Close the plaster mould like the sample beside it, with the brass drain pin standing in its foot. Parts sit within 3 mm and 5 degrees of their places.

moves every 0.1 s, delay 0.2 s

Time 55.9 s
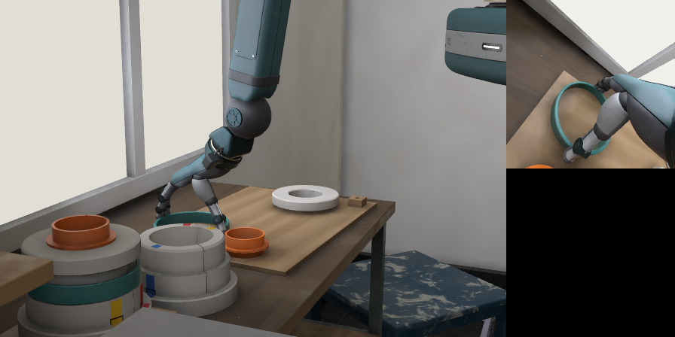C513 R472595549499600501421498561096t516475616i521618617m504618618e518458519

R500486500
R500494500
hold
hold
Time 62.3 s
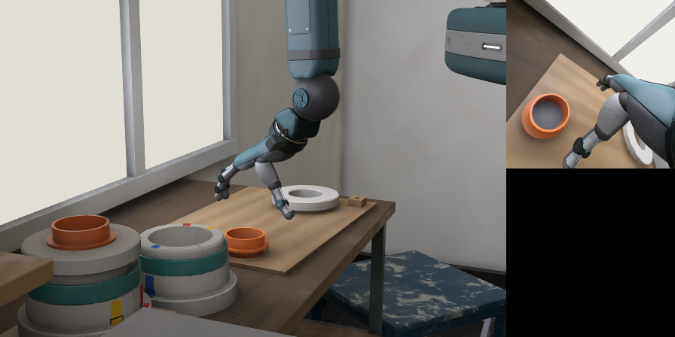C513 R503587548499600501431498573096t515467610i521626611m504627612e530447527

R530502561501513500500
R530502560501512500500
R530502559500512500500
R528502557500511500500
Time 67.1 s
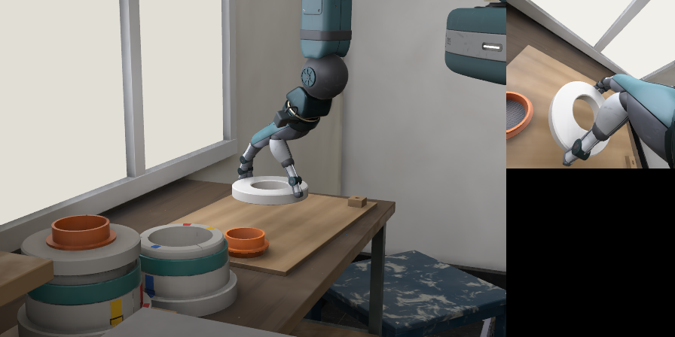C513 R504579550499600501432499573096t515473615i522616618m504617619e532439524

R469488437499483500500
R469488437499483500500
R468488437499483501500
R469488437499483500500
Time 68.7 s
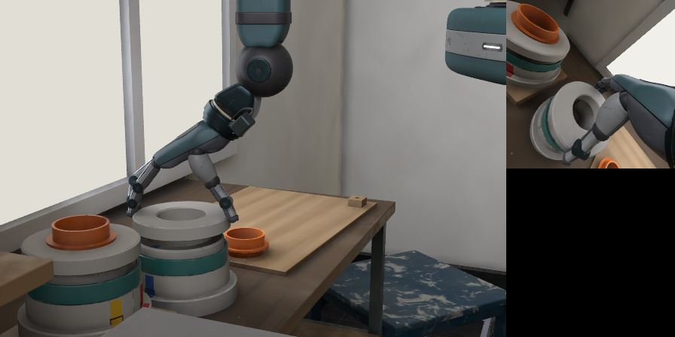C513 R474573487499600499402499522096t516473615i522616618m504617619e513433483

R498505499501498501500
R498508499t499522508m501486503
R499509500t498517507i499480506m501490503
Rt499505503i500493503m500497501
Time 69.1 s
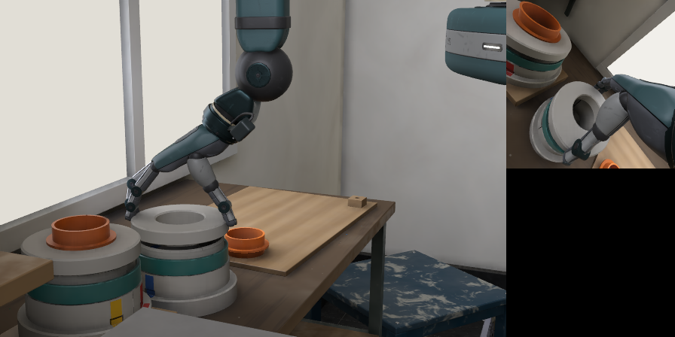C513 R474575487498600500402498520096t516473615i522616618m504617619e511435483

Rt500499499i500501499m500501499
Rt500497498i500503498m500503498
R500500500t499495496i500504496m500504496
R500500500t498492491i499510491m500510491
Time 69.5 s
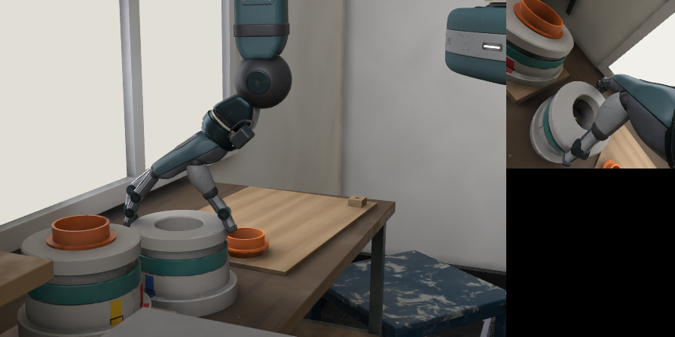C513 R474576487499600500402499520096t516471614i522619616m504619618e511436483

Rt500494493i499508493m500508493
Rt500499497i499505496m500505496
Rt501502501
hold
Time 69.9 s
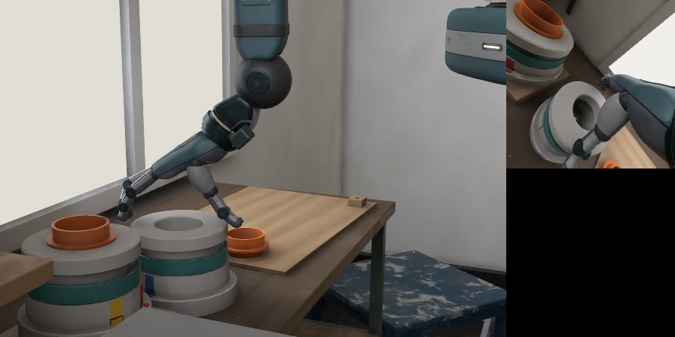C513 R474576487498600500402498520096t515465607i521627609m504628610e510436483

Rt500501501
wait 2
R505490509500503500500t500506506i500489509m500489509
R511483520500506500500t500511509
R520489536500510500500t500511508i500488509m500488509
R527502547500513499500t500508505i500487508m500488508
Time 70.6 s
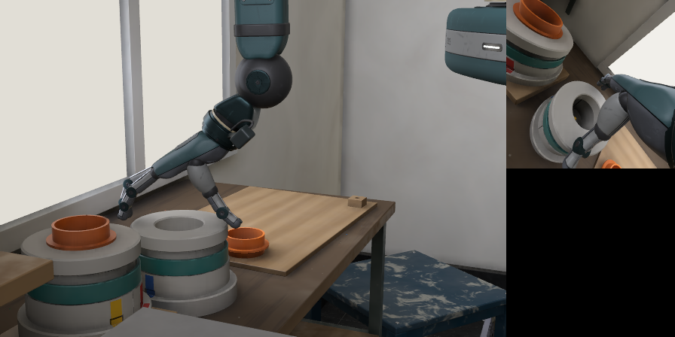C513 R475574489498600500403498523096t515469612i521623613m504623615e513433485

R530513552500515499500t500505502i500488507m500488506
R530518553500516499500t500503502i500487506m500487504
R529519551500515499500t500504502i500487503m500488502
R527519548500514499500t500506503i500489501m500488500
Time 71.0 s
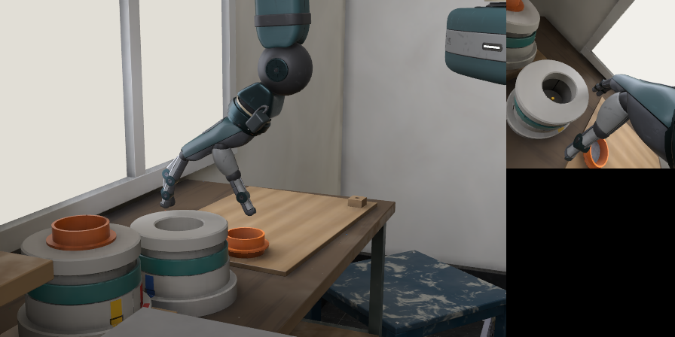C513 R485575507499600500409499541096t515480618i521608623m504608624e516436500

R521520537500511500500t500508504i500496500m500495500
R515519526501507500500t500511504i500497500m500495500
R509512514501504500500t500511503i500497500m500497500
Rt500510501
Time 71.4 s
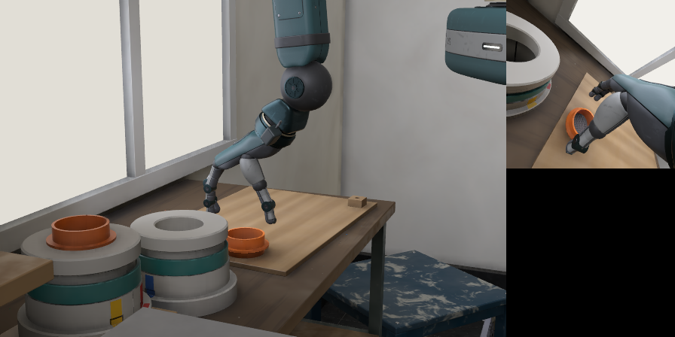C513 R495584524500600499418500557094t515487622i521596626m504596625e519444513

R501500502
Rt500504500
Ri500499500m500499500
Rt500508501i500494500m500496500
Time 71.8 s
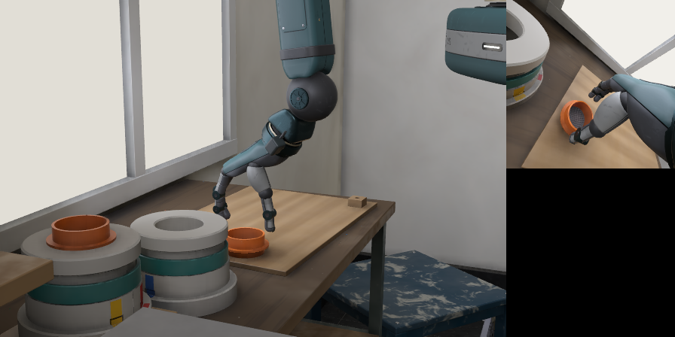C513 R496586527500600500419500558079t515499624i521592626m504593625e520445514

R500503500t500504500i500498500m500498500
R500510500t500509500i500495500m500497500
R500515500t500498499i501504500m500502500
R500517500
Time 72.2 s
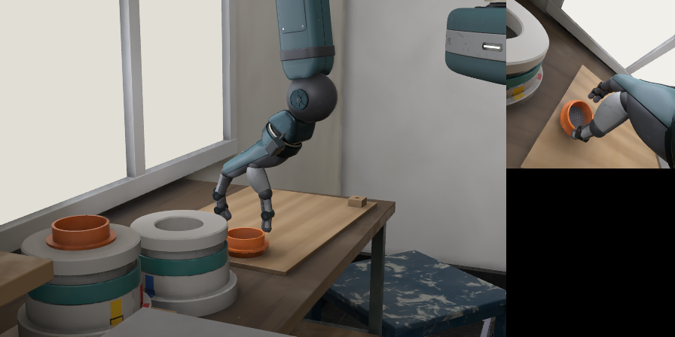C513 R496587527500600500419500558069t515505625i521589626m504590625e519447515

R500513500t500495500
Ri500501500
R500501500
hold
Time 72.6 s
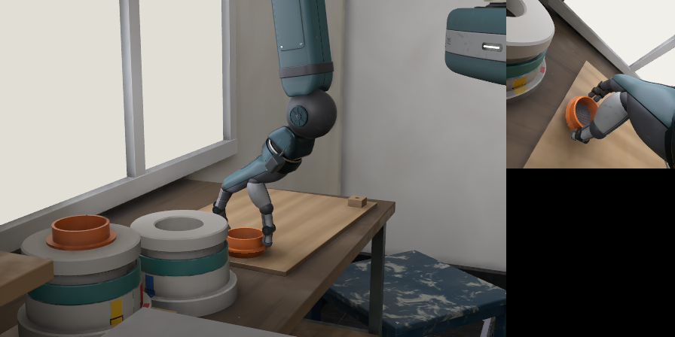C513 R496592527500600500419500558076t515502624i521592626m504592625e518452516

Rt500504500i500496500m500495500
hold
Rt500504500i500496500m500495500
Rt500504500i500496500m500495500
Rt500504500i500496500m500495500
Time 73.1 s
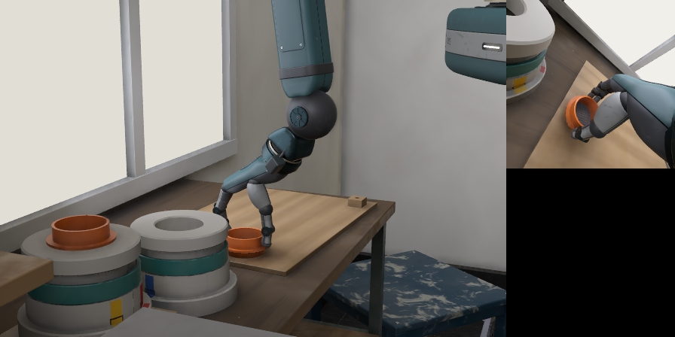C513 R496592527500600500419500558068t515505625i521588626m504587625e518452516

Rt500504500i500496500m500495500
Rt500504500i500496500m500499500
Rt500499500i500496500m500501500
Rt500501500i500500499m500499500
Rt500506500i500498500m500497500
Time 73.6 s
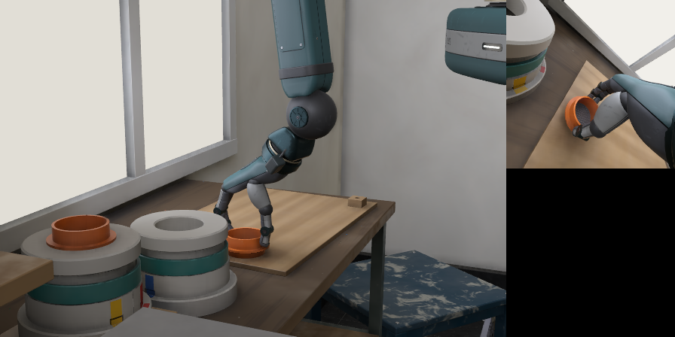C513 R496592527500600500419500558062t515507625i521584626m504584625e518452516

Rt500512500i500495500m500496500
Rt500514499i499492500m500495499
R500497500
R500492500t501513499i499491499m500493499
R500486500m500494499
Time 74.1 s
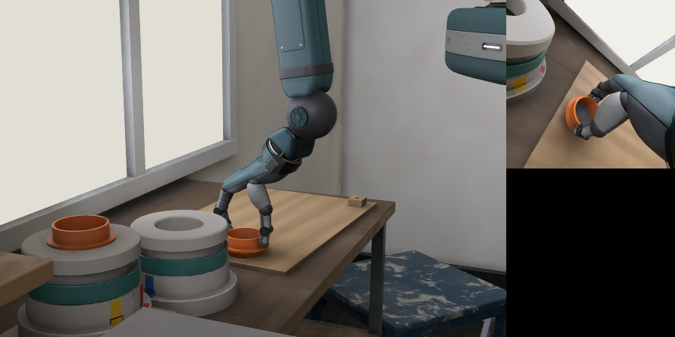C513 R496592527500600500419500558059t515509625i521583625m504583625e518452515

R500481500
R500483500
R500490500
hold
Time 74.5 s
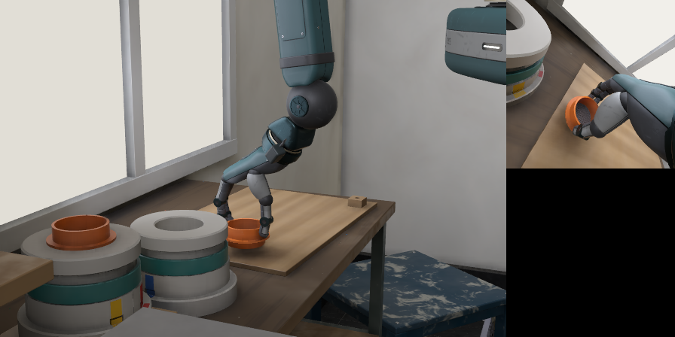C513 R496586527499600500419499558059t516509624i521583625m504583625e520445514

hold
hold
R498483496500499500500
R495466491500497500500
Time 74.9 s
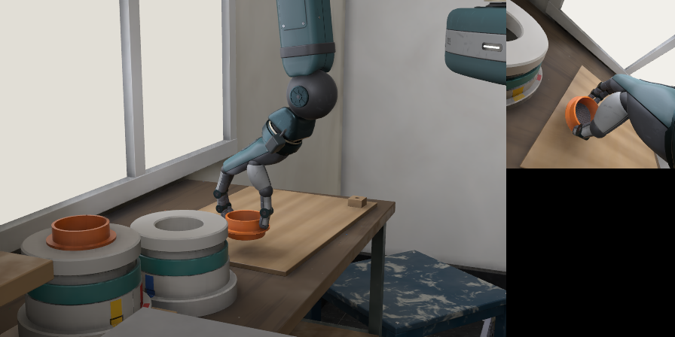C513 R496585527500600500419500558059t516509624i521583625m504583625e520444514

R489457480500494500500
R483459469500490499500
R476466459500487499500
R472474452499486500500t499514499i500492500
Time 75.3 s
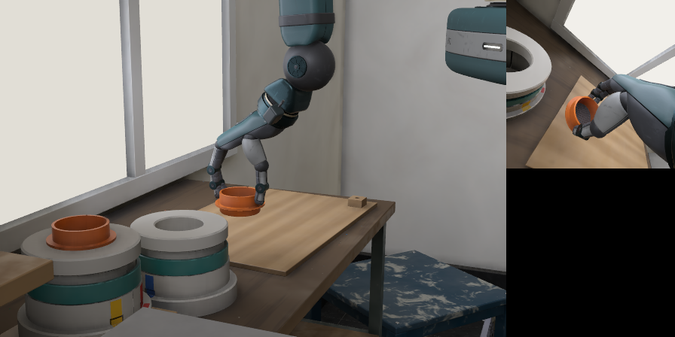C513 R492570519500600500414500551059t516509624i521583625m504583625e523429505

R471481449499485500500
R471485449500485500500
R472491450500485500500
R475498454499487500500
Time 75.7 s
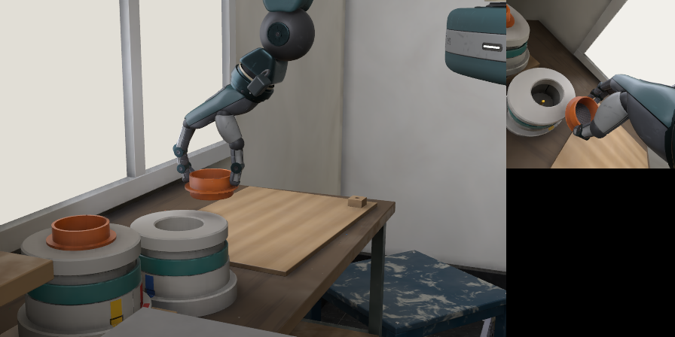C513 R481561500500600500405500532059t515509624i521583626m504583625e523421489

R483510468499492500500
R491520483499496500500
R497517494
R499507498
